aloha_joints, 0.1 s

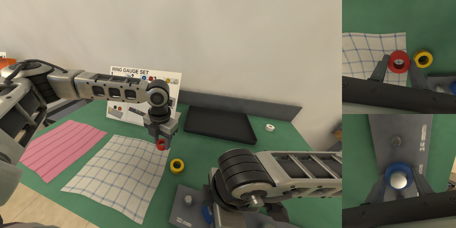R joints 78 26 -92 135 -103 92 9, 247 -55 35, 0 0 -100, -99 -16 0, 54. L joints 99 43 -101 116 94 -83 57, 384 146 84, 0 0 -100, -26 -97 0, 42. Torso joints 362. Base. Camera 123 26 430, 77 24 -59, 30 -95 0
[1.724, 0.756, -1.762, 2.031, 1.636, -1.443, 0.998, 0.38, 1.354, 0.454, -1.607, 2.348, -1.804, 1.613, 0.160, 0.49, 0.362, 0.000, 0.000, 0.000]

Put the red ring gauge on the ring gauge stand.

[1.724, 0.756, -1.761, 2.031, 1.637, -1.444, 0.998, 0.29, 1.353, 0.453, -1.609, 2.347, -1.807, 1.612, 0.160, 0.63, 0.362, 0.000, 0.000, 0.000]
